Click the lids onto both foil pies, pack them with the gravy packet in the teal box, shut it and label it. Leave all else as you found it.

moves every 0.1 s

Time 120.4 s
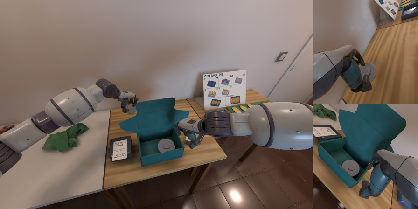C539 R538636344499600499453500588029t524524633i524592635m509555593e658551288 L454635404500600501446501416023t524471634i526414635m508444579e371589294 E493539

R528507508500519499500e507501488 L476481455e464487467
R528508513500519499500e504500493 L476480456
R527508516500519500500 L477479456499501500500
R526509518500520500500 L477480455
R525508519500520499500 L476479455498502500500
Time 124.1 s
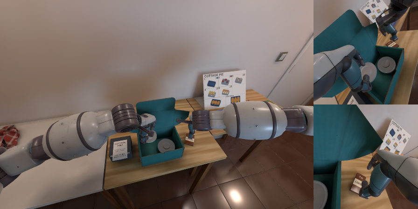C539 R555649368500600500534500594029t524524633i524592635m509555593e648558302 L490631348500600500461499408023t524471634i526414635m508444579e371598289 E493539

L500524501
L500529502
L501534501e500513490
L501535500e500513489
L500535500e500513489
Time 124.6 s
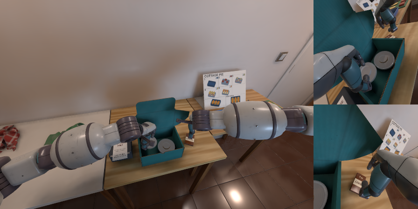C539 R555649368500600500534500594029t524524633i524592635m509555593e648558302 L490648349499600499461499408023t524471634i526414635m508444579e372605284 E493539

L500533499e500513489
L499526500e500511491
L500517500e500507494
L500509500e500503497
hold
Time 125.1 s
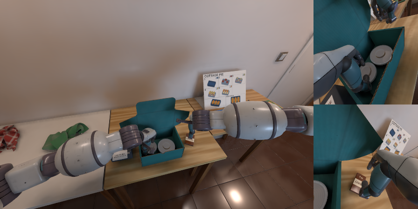C539 R555649367500600500534500594029t524524633i524592635m509555593e648558302 L490658349499600500461500408023t524471634i526414635m508444579e372609281 E493539

hold
L500500500
hold
L500502500
L500504500
L500506500
L500505500
